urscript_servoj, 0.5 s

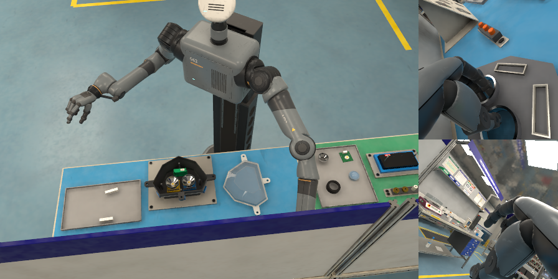R joints -28 29 14 124 17 -11 17, 506 -451 1109, 78 -7 -62, 62 -5 79, 44, tips 17 5 124, 27 87 125, 6 44 75, -13 40 67. L joints 34 63 -65 39 -34 61 71, 541 466 877, 1 -2 -100, -49 87 -3, 27, tips 17 -24 124, 25 -68 125, 6 -68 125, -13 -40 67. Torso joints 784. Base. Camera 992 560 2322, -47 -31 -82, -53 85 -2
servoj([-0.4844, 0.5079, 0.2399, 2.1673, 0.3006, -0.1951, 0.2936]) # right
rq_move(139) # right
set_thumb([0.017, 0.005, 0.124]) # right
set_index([0.027, 0.087, 0.125]) # right
set_middle([0.006, 0.044, 0.075]) # right
set_ring([-0.013, 0.040, 0.067]) # right
servoj([0.5915, 1.1039, -1.1292, 0.6853, -0.5982, 1.0668, 1.2362]) # left
rq_move(184) # left
set_thumb([0.017, -0.024, 0.124]) # left
set_index([0.025, -0.068, 0.125]) # left
set_middle([0.006, -0.068, 0.125]) # left
set_ring([-0.013, -0.040, 0.067]) # left
set_torso([0.784])
set_base([0.000, 0.000, 0.0000])

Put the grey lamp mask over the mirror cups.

set_index([0.028, 0.087, 0.125]) # right
set_middle([0.006, 0.044, 0.074]) # right
set_ring([-0.013, 0.041, 0.066]) # right
servoj([0.5897, 1.1012, -1.1282, 0.6838, -0.5962, 1.0670, 1.2325]) # left
rq_move(247) # left
set_thumb([0.020, -0.054, 0.113]) # left
set_index([0.024, -0.052, 0.120]) # left
set_middle([0.006, -0.054, 0.119]) # left
set_ring([-0.013, -0.040, 0.064]) # left
set_base([0.000, 0.000, -0.0002])
